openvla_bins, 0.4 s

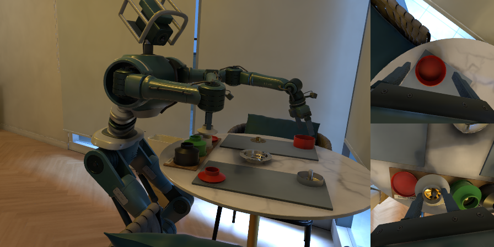R 98 8 1277, -5 97 24, 4 25 -97, 46. L 547 27 1339, 35 91 23, 4 23 -97, 104. Base. Camera 1159, 4 -97 -24

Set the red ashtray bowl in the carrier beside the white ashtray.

110 138 129 128 128 128 84 127 157 135 128 128 128 242 128 128 128
